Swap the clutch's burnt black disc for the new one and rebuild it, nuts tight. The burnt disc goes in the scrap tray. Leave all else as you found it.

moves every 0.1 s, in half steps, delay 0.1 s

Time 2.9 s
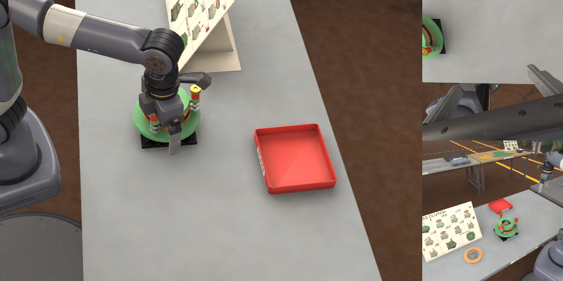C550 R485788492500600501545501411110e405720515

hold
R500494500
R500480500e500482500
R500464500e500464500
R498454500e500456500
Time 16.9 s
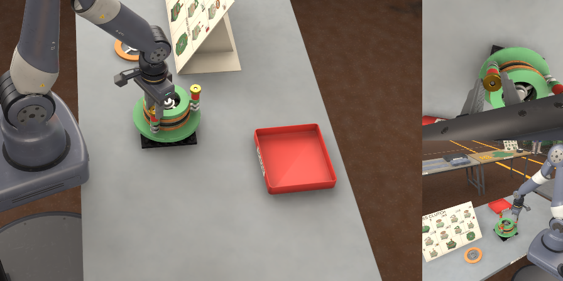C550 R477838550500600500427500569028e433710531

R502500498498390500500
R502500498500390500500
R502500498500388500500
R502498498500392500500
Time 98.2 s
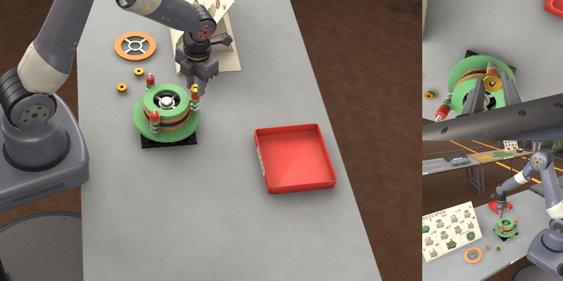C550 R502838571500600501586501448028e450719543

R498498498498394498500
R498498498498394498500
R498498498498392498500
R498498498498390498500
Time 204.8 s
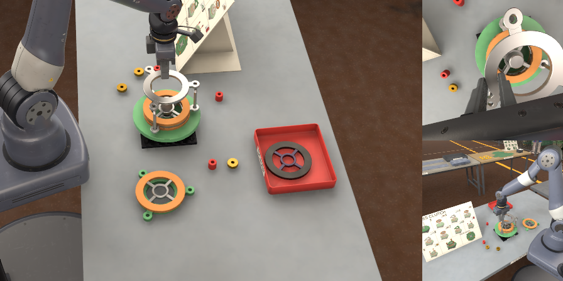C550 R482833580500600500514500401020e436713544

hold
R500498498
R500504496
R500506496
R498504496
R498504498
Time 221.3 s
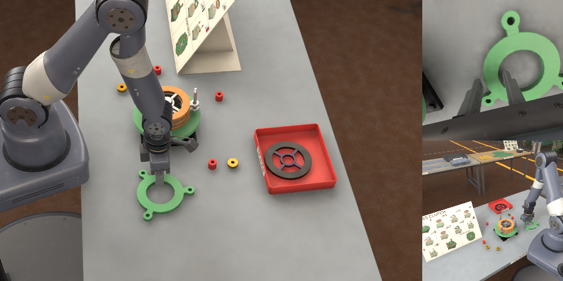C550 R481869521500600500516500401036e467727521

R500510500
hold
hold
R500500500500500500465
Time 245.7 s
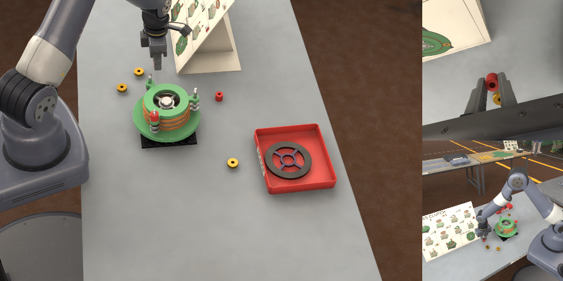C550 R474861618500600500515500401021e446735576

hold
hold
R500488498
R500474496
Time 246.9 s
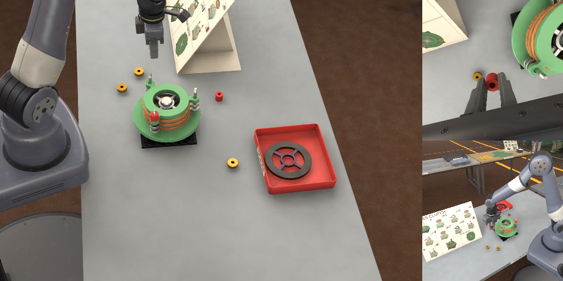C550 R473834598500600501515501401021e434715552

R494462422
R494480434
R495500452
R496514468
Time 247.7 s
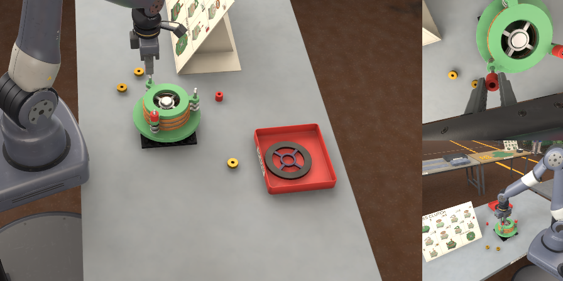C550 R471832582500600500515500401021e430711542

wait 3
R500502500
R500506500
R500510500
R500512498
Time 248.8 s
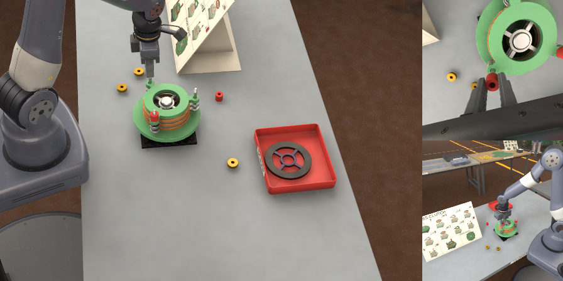C550 R472835583501600500515500401021e432712544

R498512498
R498510500
R498510500
R498512498
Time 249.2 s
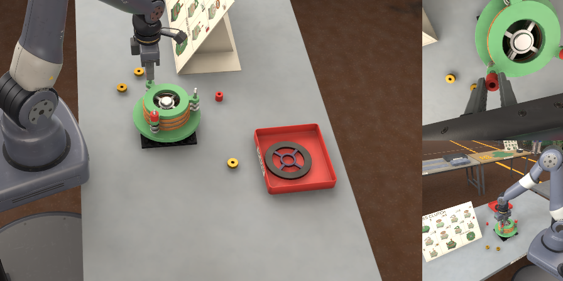C550 R472837583501600500515500401021e433713546

R498514498
R498516500
R498510500
R498510500
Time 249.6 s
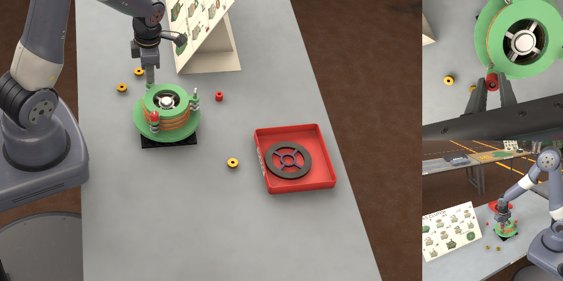C550 R472840583501600500515500401021e435714547

R498510498
R498510498
R498508500
R498504500
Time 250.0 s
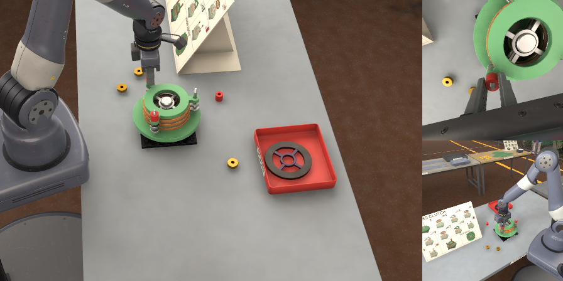C550 R472842582500600500515500401021e436715548

hold
hold
R498500500500500500514
hold
hold
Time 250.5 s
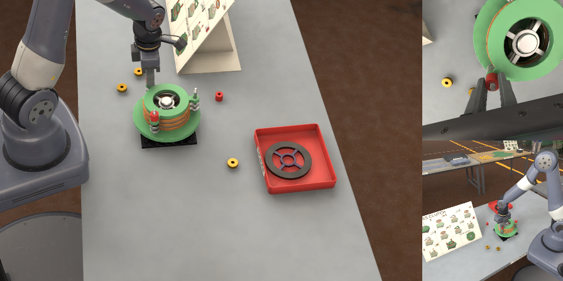C550 R472843583501600500515500401026e436715549

hold
R500492498
R500482498
R500464498
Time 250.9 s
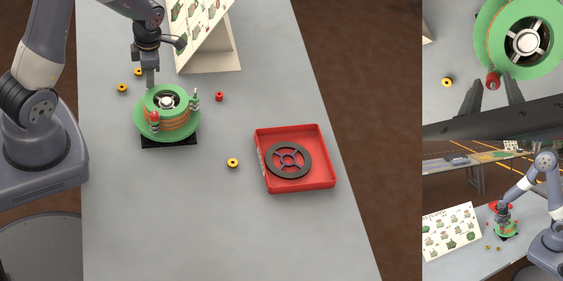C550 R471842583500600500515500401035e435714548

R500444498
R514438501
R536450506
R565468513
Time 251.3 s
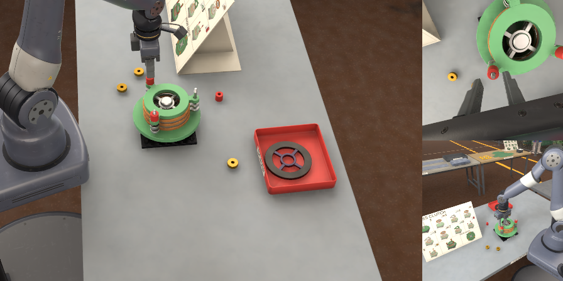C550 R474830583501600500515500401035e431711542

R587490519
R601506525
R606516526
R601526525
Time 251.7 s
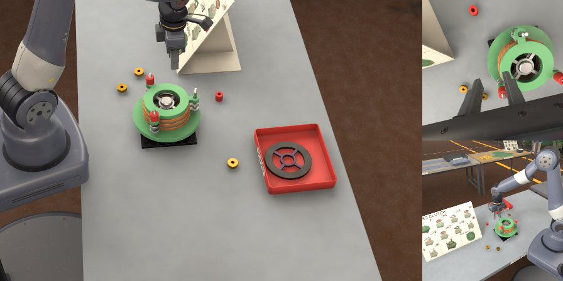C550 R493829588500600500515500401035e444718549

R593538521
R583550520
R569564516
R553574511
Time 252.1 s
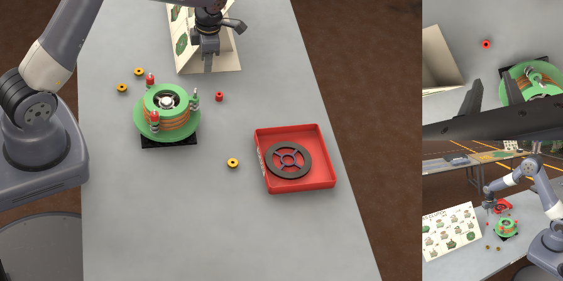C550 R513838593500600500515500401035e459730556

R534580508
R516568505
R506550502
R502526498
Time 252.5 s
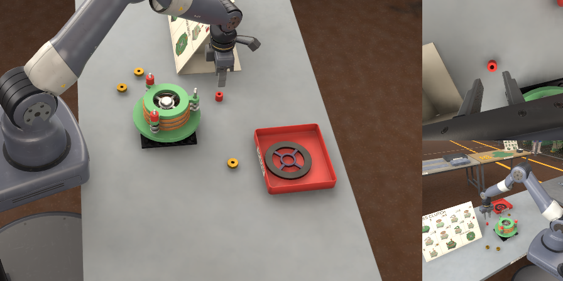C550 R520854595500600500515500401035e467740560

hold
R498502498
hold
hold
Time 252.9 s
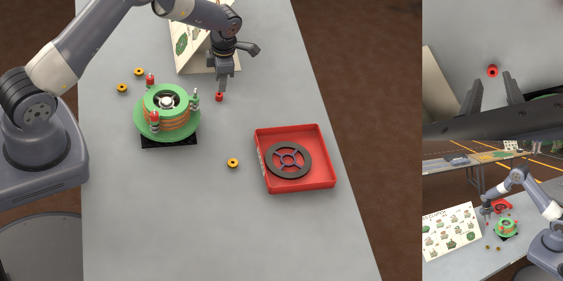C550 R520857595500600500515500401035e468741560

hold
R498508498
R498518498
R498532500
R500542500
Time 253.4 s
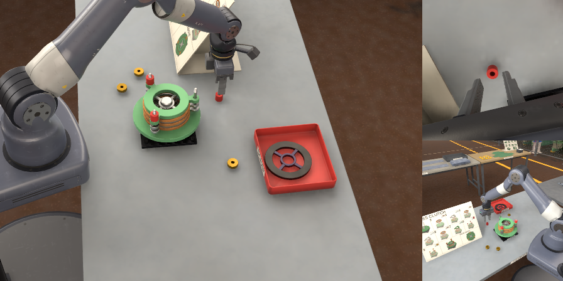C550 R520861595500600500515500401035e469743561

R498542498
R500532498
R500520498
R498512498
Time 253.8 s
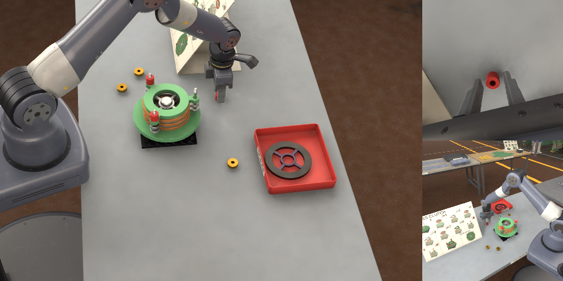C550 R520869595500600500515500401035e472748563

hold
hold
hold
R500498500500500500465
hold
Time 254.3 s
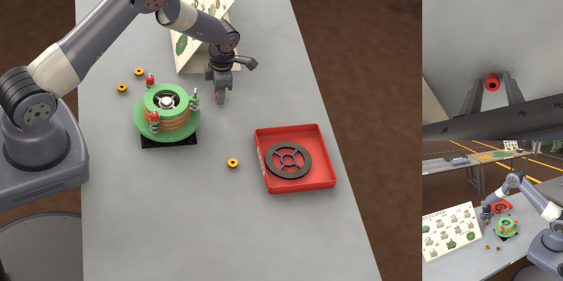C550 R520869595500600500515500401035e472749563

hold
hold
hold
hold
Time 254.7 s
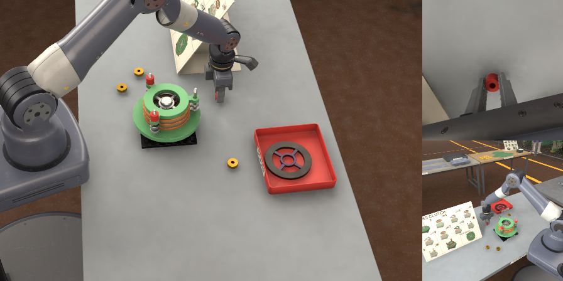C550 R520869595500600500515500401021e472749563

R498490498
R498474498
R500464498
R500462498
R498470498
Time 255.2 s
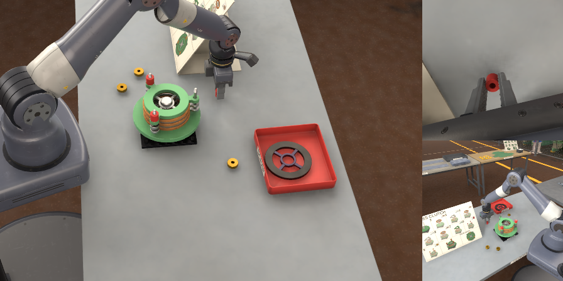C550 R520864595500600500515500401021e470745562

hold
hold
hold
R500498498
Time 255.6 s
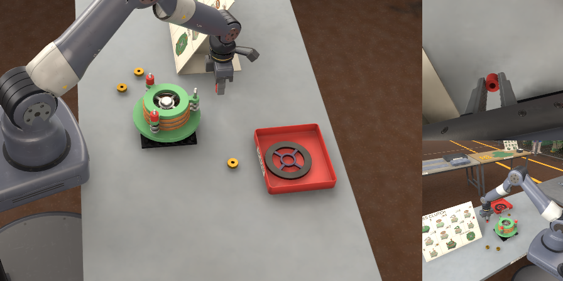C550 R520861595500600500515500401021e469744561

R500492498
R500482496
R498462494
R494440492
R489422487
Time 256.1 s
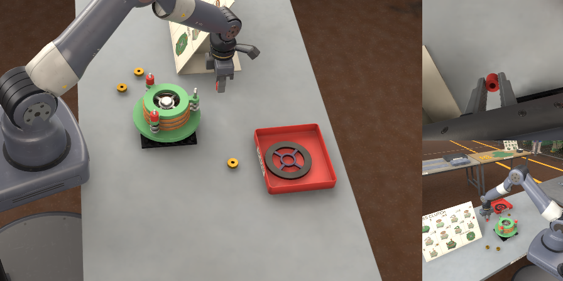C550 R520856595500600500515500401021e466739559

R485416479
R478420469
R472428459
R463438450
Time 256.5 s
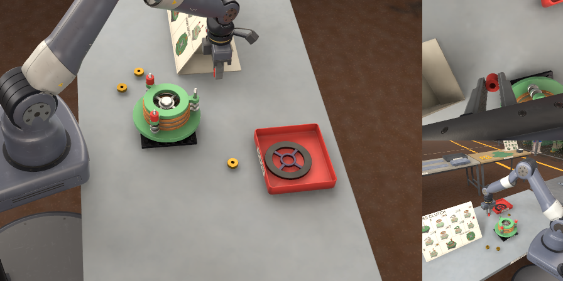C550 R516838590501600501515500401021e458727552

R457446438
R454460434
R457476438
R463494452
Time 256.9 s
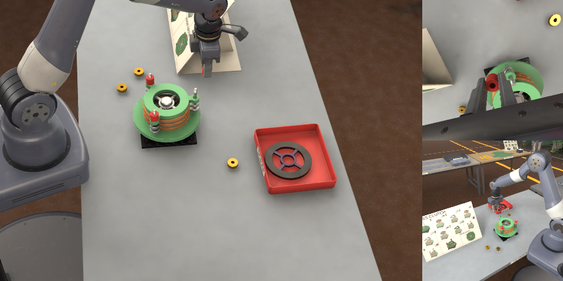C550 R507828577501600501515501401021e447717542

R476514467
R487522483
R496516494
R500510496
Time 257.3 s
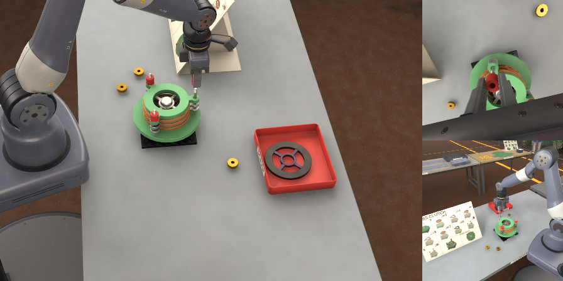C550 R502831571500600500515500401021e446717541

R500504498
hold
hold
hold
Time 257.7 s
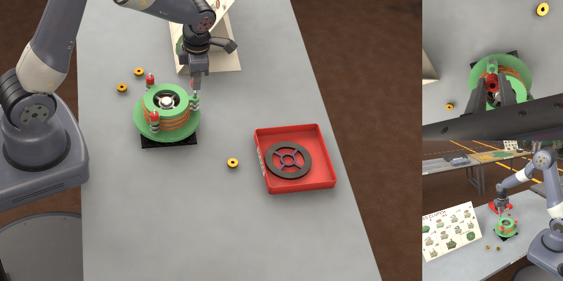C550 R502832571500600500515500401021e446717541

R500500498
R500506500
R498510500
R498510500
R498508498
R500510498
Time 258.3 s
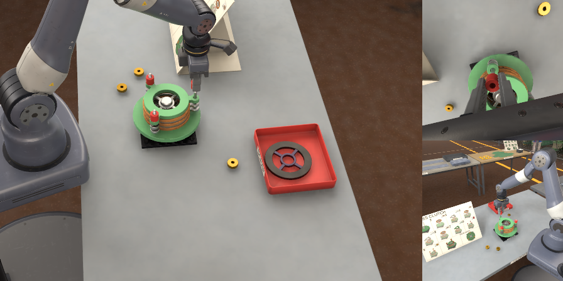C550 R502834571500600500515500401021e448718542

R500510498
R498512498
R498510498
R498510498
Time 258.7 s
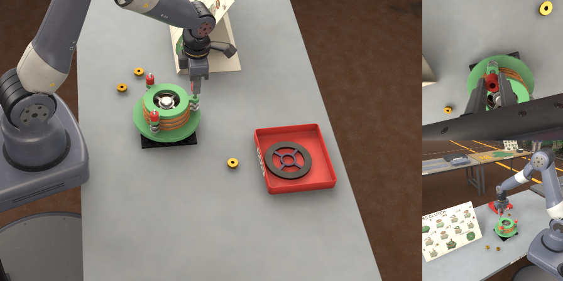C550 R502836571501600500515500401021e449719542

R498510498
R498510500
R498512500
R498510498
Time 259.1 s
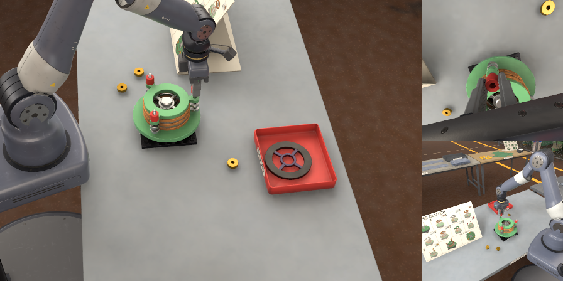C550 R503839571501600500515500401021e450720543

R498510498
R498510498
R498510500
R498510500
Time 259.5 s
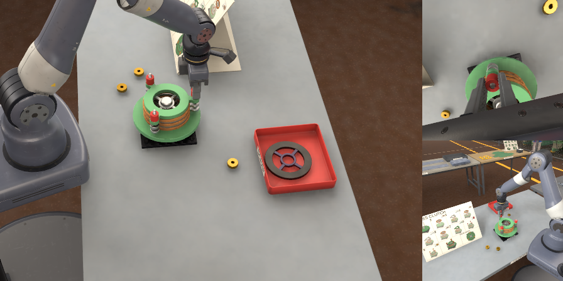C550 R503841571500600500515500401021e452721544

R498508500
hold
hold
hold
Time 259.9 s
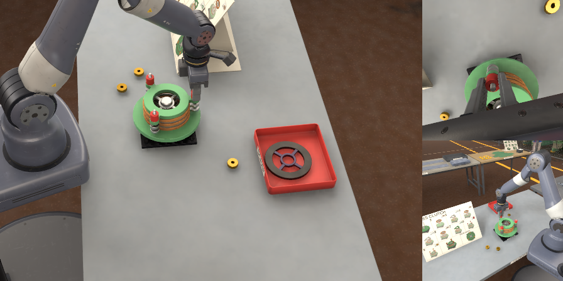C550 R503843571500600500515500401021e452721544

R498500498500502500514
hold
hold
hold
R500492500
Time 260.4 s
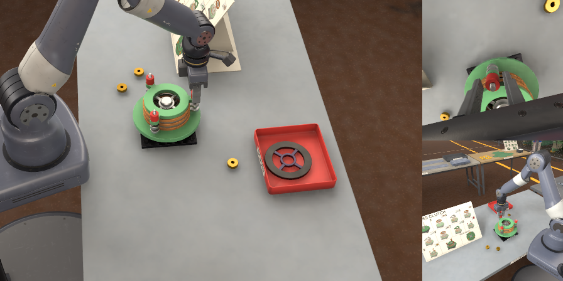C550 R502843571500600500514500401035e452721544

R498482500
R498466498
R500446498
R505442490500500500507
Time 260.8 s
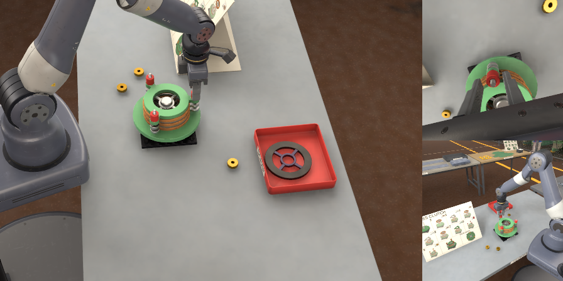C550 R502837571500600500515500401035e448718542

R513454479
R528476462
R541500444
R550518429
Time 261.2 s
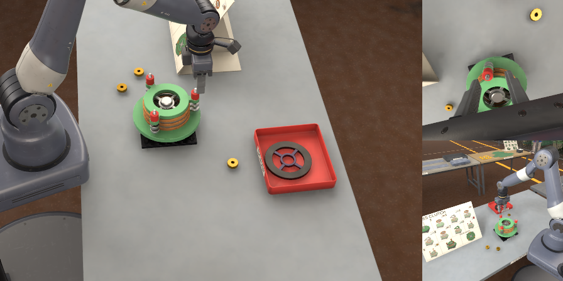C550 R507830565500600500515500401042e448717538

R556530423
R554540425
R552546427
R549554433
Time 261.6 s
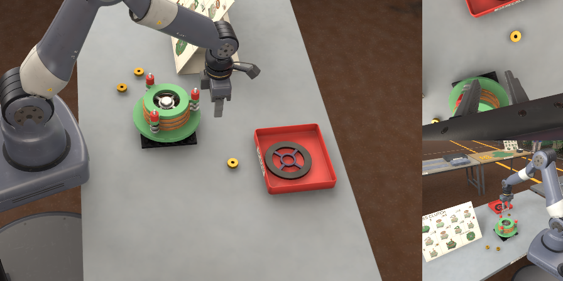C550 R519837549500600501515501401042e459723532

R543562440
R534568452
R524568467
R513556483
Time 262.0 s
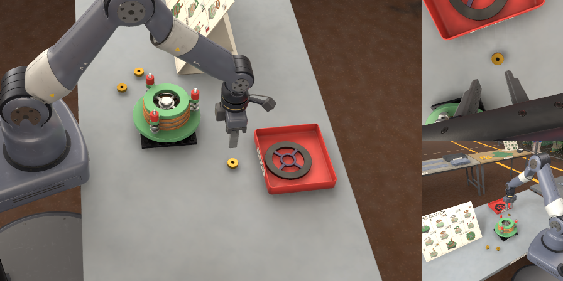C550 R528851537500600501515501401042e471732529

R504538492
R500520498
R498506500
R498500500
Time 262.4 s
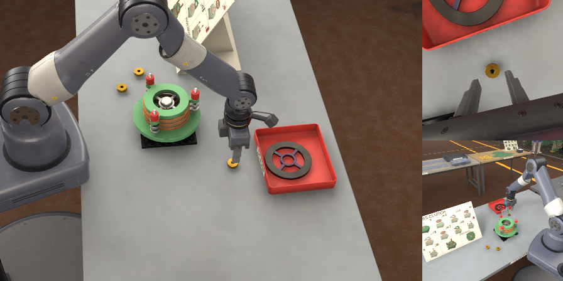C550 R529859535500600500514500401042e475736529

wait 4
R498498500
R498500502
hold
hold
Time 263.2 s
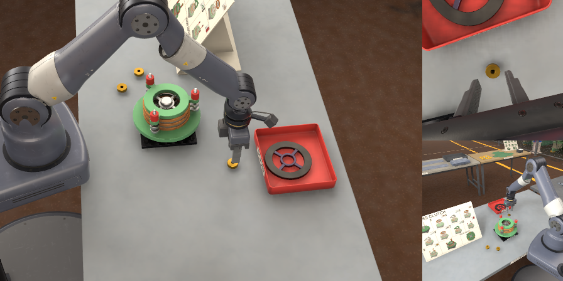C550 R529859536501600500514500401042e475736529

R498498498
hold
R498506498
R500518500
R500532500500498502500
R500540500
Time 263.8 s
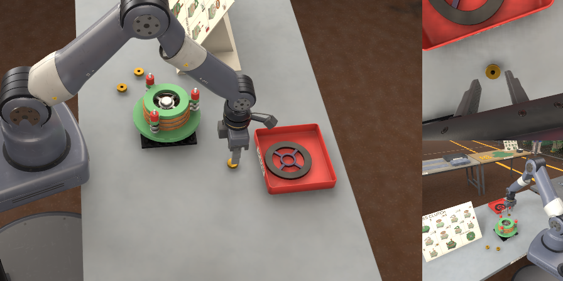C550 R529862536500600500515500401042e477738529

R500536498
R498530498
R498520500
R498510500
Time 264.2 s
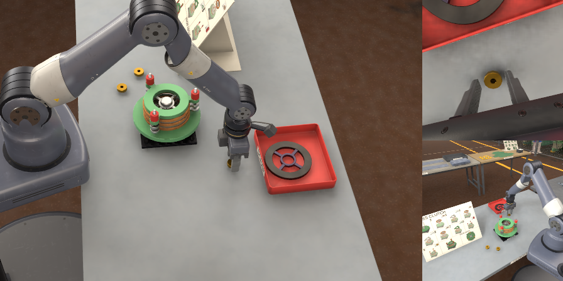C550 R529869536499600500515500401042e480743529

hold
R498500498
R498500498500500498460
R498500500500500498460
